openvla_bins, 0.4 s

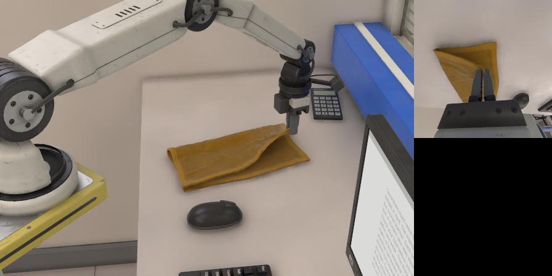R 191 -23 1236, 3 83 56, 35 52 -78, 3. Camera 758, -3 -83 -56

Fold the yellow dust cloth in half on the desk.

146 158 143 128 128 128 9
